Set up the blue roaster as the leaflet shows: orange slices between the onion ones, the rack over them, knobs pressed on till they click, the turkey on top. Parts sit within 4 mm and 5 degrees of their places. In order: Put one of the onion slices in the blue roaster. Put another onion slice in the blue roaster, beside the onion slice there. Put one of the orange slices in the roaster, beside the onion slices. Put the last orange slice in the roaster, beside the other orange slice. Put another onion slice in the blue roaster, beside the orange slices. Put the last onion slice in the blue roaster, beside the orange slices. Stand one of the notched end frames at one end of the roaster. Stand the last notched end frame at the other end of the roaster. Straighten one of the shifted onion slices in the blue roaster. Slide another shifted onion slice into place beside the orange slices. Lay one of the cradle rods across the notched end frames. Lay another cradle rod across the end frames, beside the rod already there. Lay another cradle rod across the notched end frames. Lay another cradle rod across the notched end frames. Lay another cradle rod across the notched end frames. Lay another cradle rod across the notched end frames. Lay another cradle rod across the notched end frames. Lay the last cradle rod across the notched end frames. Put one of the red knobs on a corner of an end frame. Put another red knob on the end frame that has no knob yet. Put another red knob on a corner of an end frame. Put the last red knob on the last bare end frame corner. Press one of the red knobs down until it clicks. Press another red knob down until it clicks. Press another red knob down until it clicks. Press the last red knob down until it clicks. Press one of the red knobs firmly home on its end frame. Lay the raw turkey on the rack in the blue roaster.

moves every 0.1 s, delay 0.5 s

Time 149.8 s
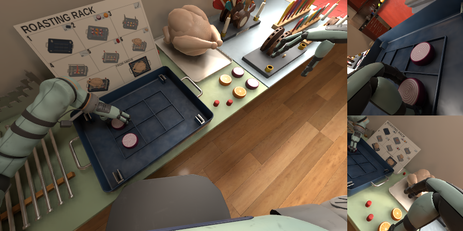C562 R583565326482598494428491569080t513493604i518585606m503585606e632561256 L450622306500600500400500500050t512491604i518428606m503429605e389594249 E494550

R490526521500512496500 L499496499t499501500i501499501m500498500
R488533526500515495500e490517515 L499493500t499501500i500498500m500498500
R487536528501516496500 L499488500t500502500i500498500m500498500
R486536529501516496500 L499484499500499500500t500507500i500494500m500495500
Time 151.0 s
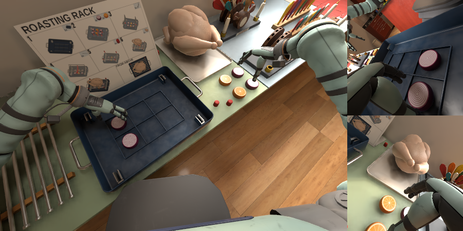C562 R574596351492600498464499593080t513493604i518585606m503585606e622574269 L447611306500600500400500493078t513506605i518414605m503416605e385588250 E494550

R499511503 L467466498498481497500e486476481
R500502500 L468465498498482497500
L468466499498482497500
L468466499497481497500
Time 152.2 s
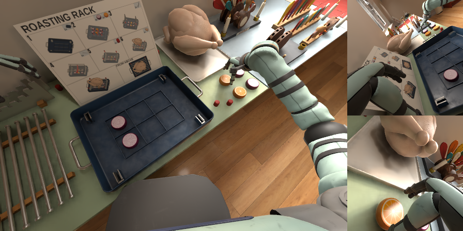C562 R568616365500600500489500599080t513493604i518585606m503585606e608586279 L405568306518598497439509421080t513507604i518414605m503415605e367556225 E494550

hold
hold
hold
hold
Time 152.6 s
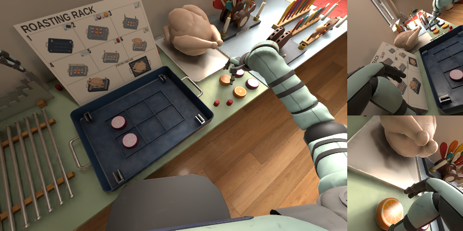C562 R568616365500600500489500599080t513493604i518585606m503585606e608586279 L402564306519598498445509417080t513507604i518414605m503415605e367553223 E494550

hold
R501506499t500506500i500497499m500495499
R500514499t500512500i500492499m500490499
R500516499t499512500i500490500m500488500
R500515499t499511500i500489500m500488501
R500508499t500502500i500497500m500498500
Rt500507500i500495500m500498500
Rt501513499i500492500m500496499
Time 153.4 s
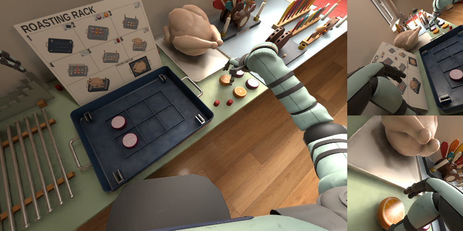C562 R568618365500600500489500599073t513497605i518582606m503582605e608587278 L402564306519598498445509417080t513507604i518414605m503415605e367553223 E494550

Rt501514499i500491500m500495499
Rt501514499i499490500m500494500
Ri499490499m500494499
R501497499
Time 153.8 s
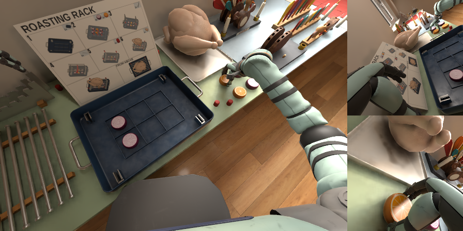C562 R568624365500600500489500599055t513506605i518573605m503573605e607589277 L402564306519598498445509417080t513507604i518414605m503415605e367553223 E494550

R501487499
R499474499
R494460496500498500500
R488452493500495500500
R478454489500492500500
R467463484500488500500
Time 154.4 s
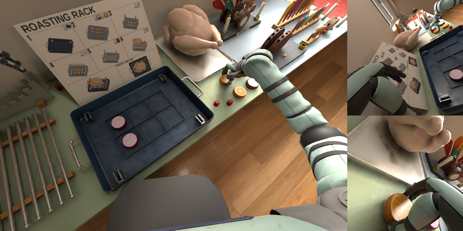C562 R568623364500600500489500599050t513508605i517571605m503570605e607589277 L402564306519598498445509417080t513507604i518414605m503415605e367553223 E494550

R459477480500485500500
R453489477500483500500
R451498476499482500500
R451503476499482501500
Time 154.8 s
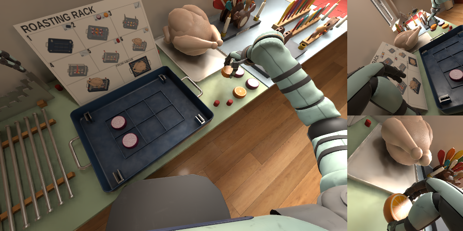C562 R565608363500600500486500599050t513508605i517571605m503570605e609583280 L402564306519598498445509417080t513507604i518414605m503415605e367553223 E494550

R451505477500483501500e477513508
R451506477500482501500e474513509 Le500503503
R451506476500482500500e473511509
R452506476500483500500
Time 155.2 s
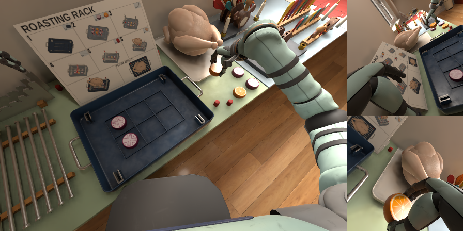C562 R545598354501600501462500593049t513508605i517571605m503570605e606580285 L402564306519598498445509417080t513507604i518414605m503415605e367553223 E494550

R452505477499483501500
R452505477499482501500
R452505476500482501500
R452505476500483501500e465508506
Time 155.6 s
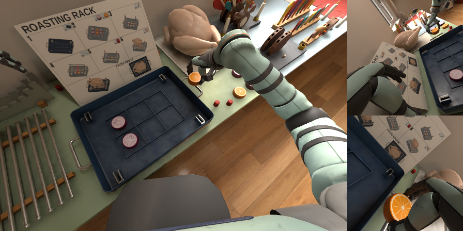C562 R523601344500600500439500579049t513508605i517571605m503570605e597585290 L402565306519598498445509417080t513507604i518414605m503415605e367554224 E494550

R453506477500483501500e463507505
R453506477500483501500e463505504
R455509478500483501500e463505501
R459514480500485501500
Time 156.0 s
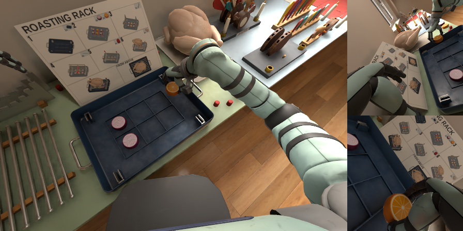C562 R501604334501600500420500560049t513508605i517571605m503570605e584588294 L402565306519598498445509417080t513507604i518414605m503415605e367554224 E494550

R474519487500491501500t500514499i500492500m501496500
R491521494500496500500
R500513498
hold
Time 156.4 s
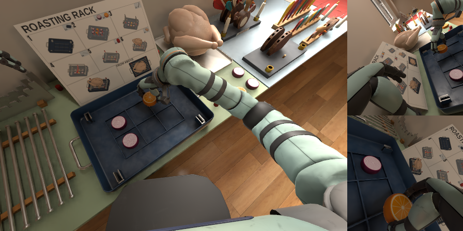C562 R479608324500600500407500537049t513508605i517571605m503570605e569590297 L402565306519598498445509417080t513507604i518414605m503415605e367554224 E494550

hold
hold
R500504499
R500510499
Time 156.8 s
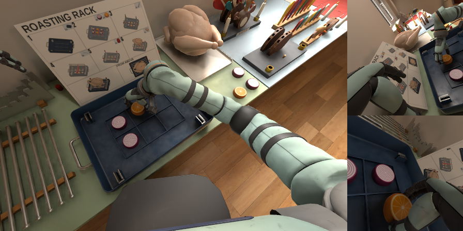C562 R470616320501600500403501525050t512509605i518571605m504571605e559593295 L402565306519598498445509417080t513507604i518414605m503415605e368554224 E494550

R500511499
R500509499501500501500
R501505499
hold
hold
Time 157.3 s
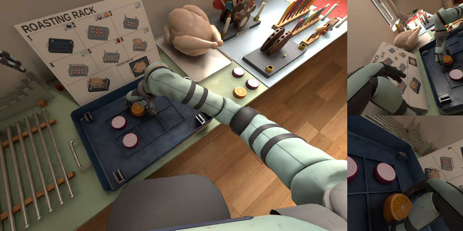C562 R470618320501600500403501525050t512509605i518571605m504571605e559594294 L402565306519598498445509417080t513507604i518414605m503415605e367554224 E494550

hold
Rt501507500i500495500m500497500
Rt501500500i500499500m500499500
Rt500499500i500501500m500501500
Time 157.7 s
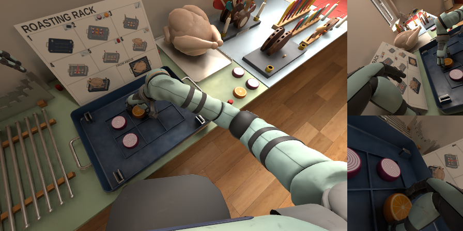C562 R469622320500600500403500525050t512509605i518571605m504571605e559596292 L402565306519598498445509417080t513507604i518414605m503415605e367554224 E494550

Rt500499500i500502500m500502500
Rt500499500i500502500m500503500
Rt500498500i500503500m500503500
Rt500491500i500508500m500508500
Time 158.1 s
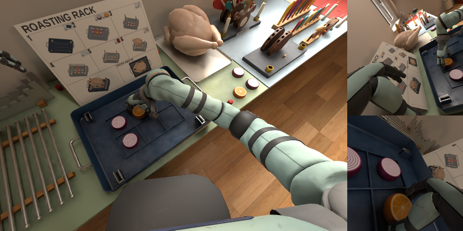C562 R470623320500600500403500525050t512509605i518571606m504571605e559596292 L402565306519598498445509417080t513507604i518414605m503415605e367554224 E494550

Rt500487500i500512500m500512500
Ri500509500
hold
Rt500499500
hold
R500497499m499503499
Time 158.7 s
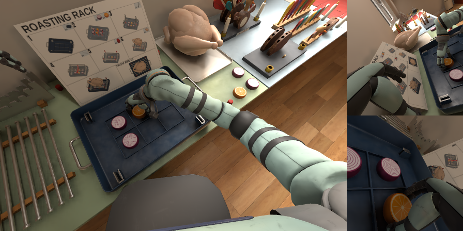C562 R469622320500600500403500525061t512503605i518577606m504576605e559596292 L402565306519598498445509417080t513507604i518414605m503415605e367554224 E494550

R500495499
R501491500
R501486500m500499500
R503478499
R507468500
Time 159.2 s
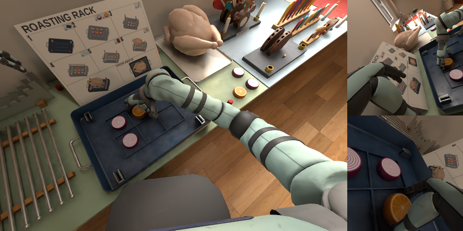C562 R469622320500600500403500525079t512493604i518586605m504584606e559596292 L402565306519598498445509417080t513507604i518414605m503415605e367554224 E494550

R518467504
R534474507499499500500e525490506
R546483510e535494501
R552492511500498499500e540497496
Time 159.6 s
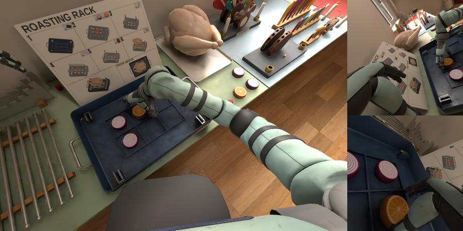C562 R469619320500600500403500525080t512493604i518586605m503586605e559595293 L402565306519598498445509417080t513507604i518414605m503415605e367554224 E494550

R553497512
R553497512500499500500
R553497512499499500500
R553498512499498499500e535495487
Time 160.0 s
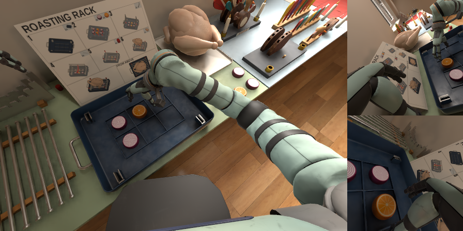C562 R478607322499600500403499525080t512493604i518586605m503585605e566590297 L402565306519598498445509417080t513507604i518414605m503415605e368554224 E494550

R553498512e532495485
R553498512500499500500e531493484
R553498512500499500500e529492484
R553498511500498499500e526491486
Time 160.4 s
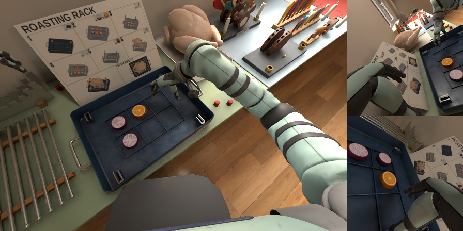C562 R500604327499600501403499523080t512493604i518586605m503585605e584588294 L402565306519598498445509417080t513507604i518414605m503415605e367554224 E494550

R553498512e524490487
R553497512500499500500e521490487
R552497512500499500500e517490488
R552498512500499499500e514490491
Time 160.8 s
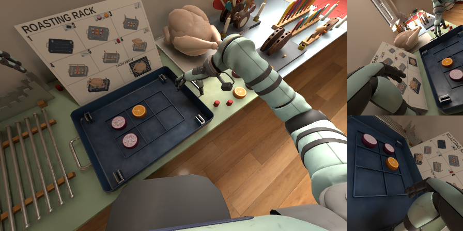C562 R522604333499600500402499521080t512493604i518586605m503585605e599586287 L402565306519598498445509417080t513507604i518414605m503415605e367554224 E494550

R552498511499499499500e512490493
R552499511500499499500
R548508511500499499500
R540522509500499499500
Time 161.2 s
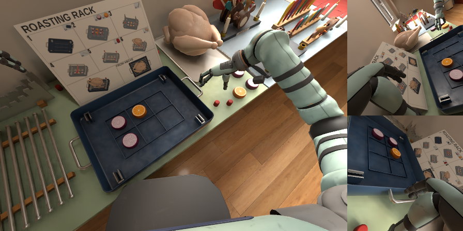C562 R546603338499600501402499519080t512493604i518586605m503585605e610581280 L402565306519598498445509417080t513507604i518414605m503415605e367554224 E494550

R528529506500499499500
R513528502
R503520500
R500508499
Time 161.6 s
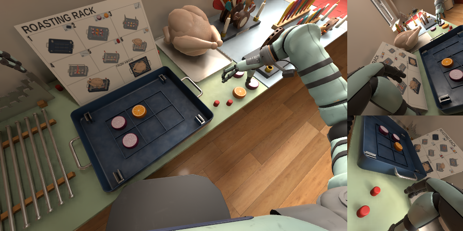C562 R568603343499600500401499517080t512493604i518586605m503585605e616577276 L402565306519598498445509417080t513507604i518414605m503415605e367554224 E494550

hold
hold
hold
hold
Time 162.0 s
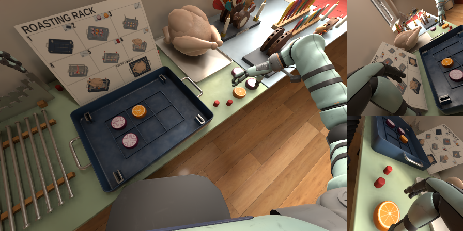C562 R580612346499600500401499515080t512493604i518586605m503585605e616580275 L402565306519598498445509417080t513507604i518414605m503415605e367554224 E494550

hold
hold
hold
R499506499t500506500i500496500m500494500
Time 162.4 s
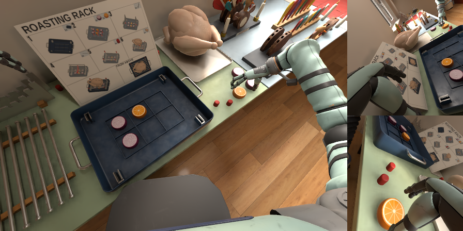C562 R581616346500600500401500515080t512493604i518586605m503585605e615581274 L402565306519598498445509417080t513507604i518414605m503415605e367554224 E494550

R499514499t500511500i500490500m500488500
R499516499t500511500i500489500m500487501
R499514499t500510499i500490499m500489500
R500508499t500504500i500496500m500495500
Rt500501500i500496500m500499500
Rt500505500i500498500m500499500
Rt500511500i500495500m500497500 L501499499
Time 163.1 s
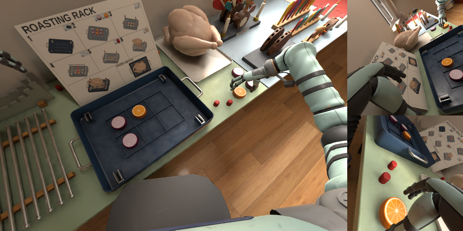C562 R580620346500600500401500515068t513499605i518580606m503579605e614583274 L402565306519598498445509417080t513507604i518414605m503415605e367554224 E494550

Rt501516499i499492499m500495499
Ri499491500
R500497499t501515499m501494500
R500487499m501494500
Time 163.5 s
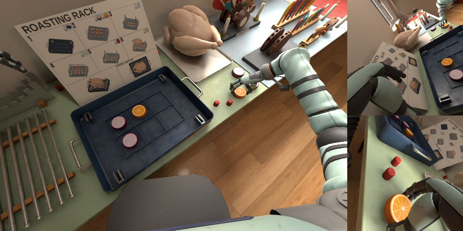C562 R580624347500600500401500515054t513505604i518572605m503571605e613585274 L402565306519598498445509417080t513507604i518414605m503415605e367554224 E494550

R499474498i500491499
R495461496m500494499
R488452493e507482505
R477454488500499501500
R467463484500498501500
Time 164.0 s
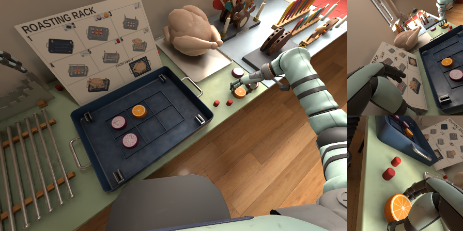C562 R580623346500600500401500515050t513508605i518571606m503571605e613585274 L402565306519598498445509417080t513507604i518414605m503415605e367554224 E494550

R459477480500498500500
R453489478499497500500
R451498477499497501500
R451504476500498501500e486515507
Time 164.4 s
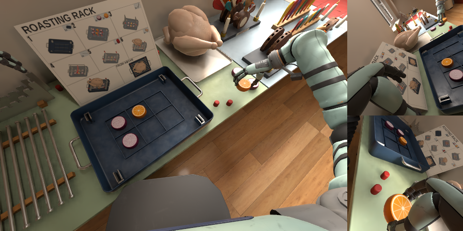C562 R576606344500600501401500515049t513508605i518570605m503570605e617578275 L402565306519598498445509417080t513507604i518414605m503415605e367554224 E494550

R451505476500498501500e483518509
R451505476500497501500
R451506477500497501500
R451506477500498501500
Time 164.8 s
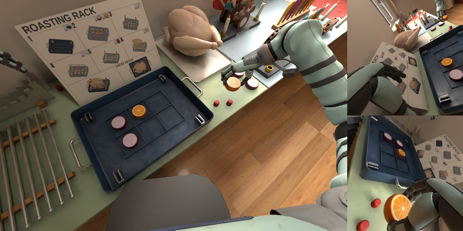C562 R560598337501600500401501512049t513508605i518570605m503570605e617575277 L402565306519598498445509417080t513507604i518414605m503415605e367554224 E494550

R451506476500498501500e472515513
R451505476500497501500e468516513
R451505476500497501500e466514514
R452506476500498501500e464513513
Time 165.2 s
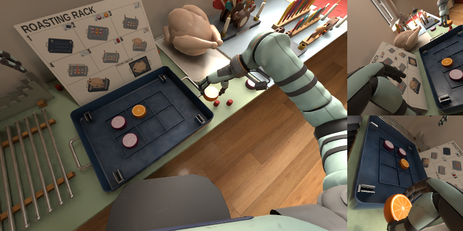C562 R536601326501600501400501508049t513508605i518570605m503570605e611581280 L402565306519598498445509417080t513507604i518414605m503415605e367554224 E494550

R452506477500498501500e462513512
R452506477500498501500e459512509
R454509478500498501500e459513504
R459514480500498501500e463514499
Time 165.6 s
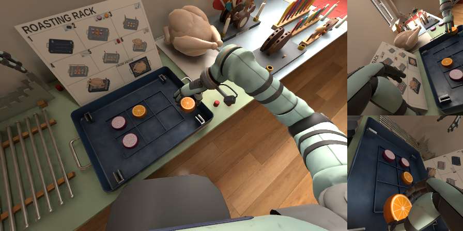C562 R514604316501600500400501505049t513508605i518570605m503570605e599587287 L402565306519598498445509417080t513507604i518414605m503415605e367554224 E494550

R474519486e476516493
R490521493t499514499m500495499
R498513498
hold
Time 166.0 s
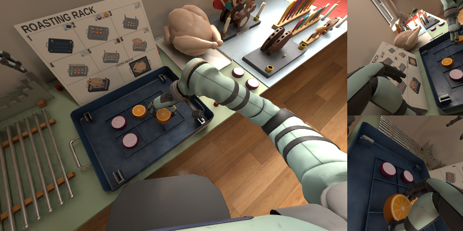C562 R493608306501600500400501502049t513508605i518570605m503570605e583592292 L402565306519598498445509417080t513507604i518414605m503415605e367554224 E494550

R501499499
hold
hold
Rt502514498
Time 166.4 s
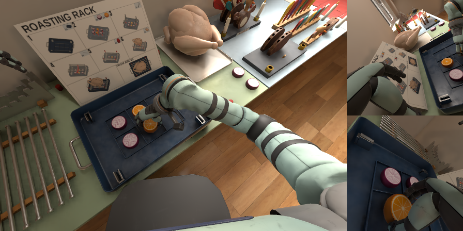C562 R483616301500600500400500500049t512508605i518570605m503570605e573598290 L402565306519598498445509417080t513507604i518414605m503415605e367554224 E494550

hold
R502498500
hold
hold
hold
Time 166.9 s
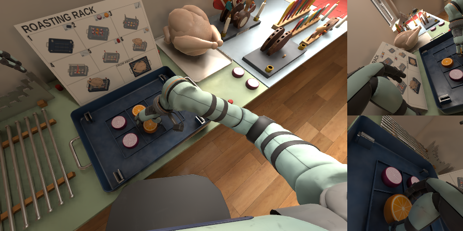C562 R483617301500600500400500500049t512508605i518570605m503570605e573599289 L402565306519598498445509417080t513507604i518414605m503415605e367554224 E494550

R500505498
R500511498
R500512498
R500510498
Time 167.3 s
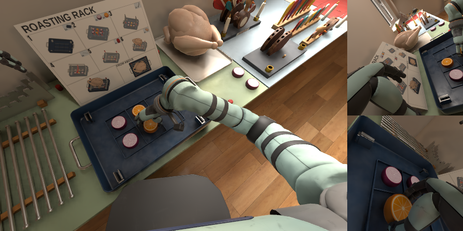C562 R483617302500600500400500500049t513508604i518570605m503570605e573598289 L402565306519598498445509417080t513507604i518414605m503415605e367554224 E494550

R501506498
R501501499
hold
hold
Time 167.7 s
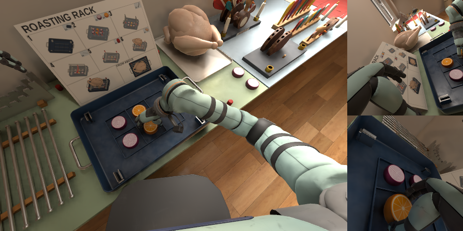C562 R483619301500600500400500500049t513508604i518570605m503570605e573600287 L402565306519598498445509417080t513507604i518414605m503415605e367554224 E494550

Rt500511500i500494500m500496500
Rt500504500i500498500m500499500
Rt500499500i500501500m500501500
Rt500499500i500501500m500501500
Rt500499500i500502500m500502500
Rt500498500i500502500m500502500
Rt500495500i500505500m500506500
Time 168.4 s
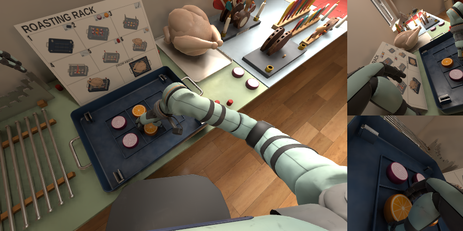C562 R483623301500600500400500500051t513507604i518571605m503571605e573601286 L402565306519598498445509417080t513507604i518414605m503415605e367554224 E494550

Rt500489500i500510500m500510500
Rt500488500i500510500m500512500
Rt500493500i500508500
hold
Ri500505499
R500498499i500506498
R500496499i500507498
